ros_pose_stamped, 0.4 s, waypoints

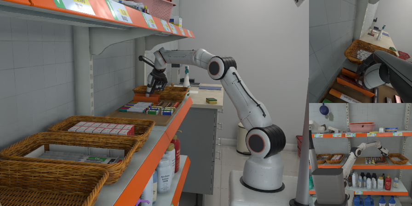R 674 -543 52, 35 0 -94, 1 -100 0, 0, tips 21 57 176, 33 77 178, 9 77 178, -14 57 87, -30 57 78. Base. Camera 224 1214 357, 22 -96 -19, -97 -23 1
pose: {position: {x: 0.6743, y: -0.5429, z: 0.0521}, orientation: {x: -0.984, y: -0.005, z: -0.177, w: 0.000}}
gripper: {position: 0.0000}
thumb: {thumb_x: 0.0213, thumb_y: 0.0574, thumb_z: 0.1763}
index: {index_x: 0.0333, index_y: 0.0768, index_z: 0.1777}
middle: {middle_x: 0.0091, middle_y: 0.0766, middle_z: 0.1779}
ring: {ring_x: -0.0138, ring_y: 0.0573, ring_z: 0.0867}
little: {little_x: -0.0297, little_y: 0.0568, little_z: 0.0782}
base: {forward: 0.0000, left: 0.0000, turn_left: 0.000}

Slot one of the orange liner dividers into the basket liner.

pose: {position: {x: 0.6752, y: -0.5004, z: 0.1058}, orientation: {x: -0.979, y: -0.062, z: -0.191, w: -0.038}}
gripper: {position: 0.0001}
thumb: {thumb_x: 0.0224, thumb_y: 0.0714, thumb_z: 0.1713}
index: {index_x: 0.0317, index_y: 0.0690, index_z: 0.1749}
middle: {middle_x: 0.0085, middle_y: 0.0689, middle_z: 0.1742}
ring: {ring_x: -0.0147, ring_y: 0.0590, ring_z: 0.0805}
little: {little_x: -0.0298, little_y: 0.0584, little_z: 0.0734}
base: {forward: 0.0000, left: 0.0001, turn_left: 0.000}
